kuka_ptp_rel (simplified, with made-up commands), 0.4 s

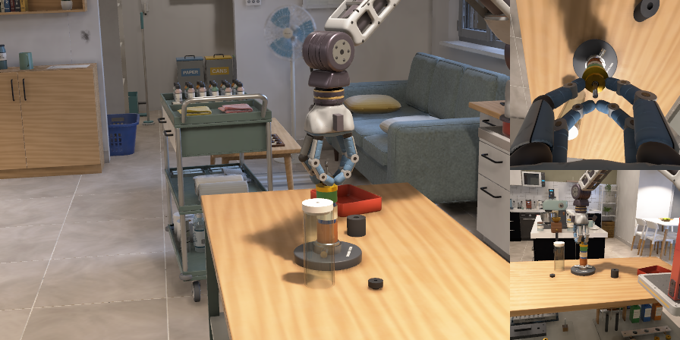R joints -29 49 78 0 53 -162, 789 327 178, 0 0 -100, -98 -20 0, 26, tips 18 -20 147, 18 22 147, -18 8 143, -18 -7 143. Torso joints 536. Camera 1114 1885 572, -11 -97 -23, -99 12 -3

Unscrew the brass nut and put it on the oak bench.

PTP_REL {A1 0.55, A2 1.07, A3 -2.12, A4 0.03, A5 1.10, A6 31.98}
GRIP(44.7)
SET_thumb({thumb_x 0.0, thumb_y -8.9, thumb_z -0.2})
SET_index({index_x 0.0, index_y 11.5, index_z -1.2})
SET_middle({middle_x 0.0, middle_y 17.7, middle_z 2.9})
SET_ring({ring_x 0.0, ring_y -18.9, ring_z 2.8})
